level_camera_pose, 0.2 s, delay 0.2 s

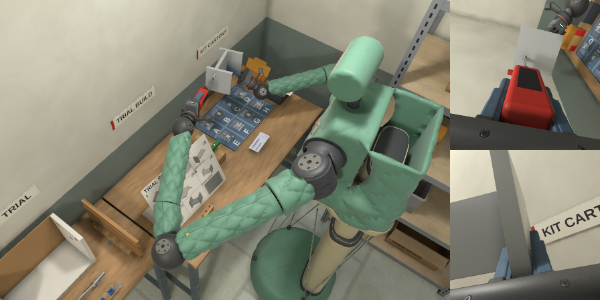R 79 1396 1547, -80 -49 34, 30 17 94, 16. L -60 1272 1197, 30 17 94, -5 99 -16, 42. Base. Camera 2596, 3 81 59, 100 -4 0
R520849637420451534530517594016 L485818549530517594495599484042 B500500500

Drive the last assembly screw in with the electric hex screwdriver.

R520849637421450535530518594000 L485818550530517594495599484032
